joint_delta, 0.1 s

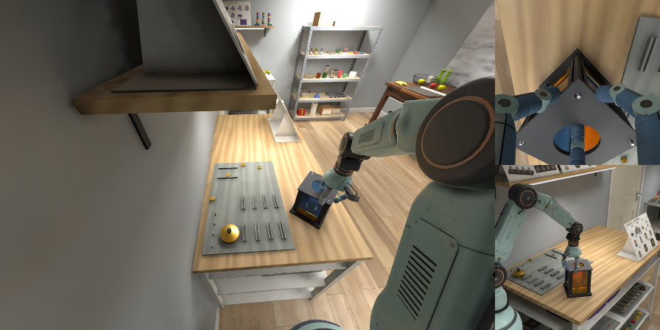R joints 19 18 108 4 48 -85, 434 -146 181, 2 1 -100, 44 90 2, 48, tips 0 -31 145, 27 17 146, -29 17 147. Torso joints 312. Base. Head -5 41. Camera 53 203 712, 75 -6 -66, -8 -100 0

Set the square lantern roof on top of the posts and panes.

R500504498500498500488t500501500i500500501m501500500 B500500500
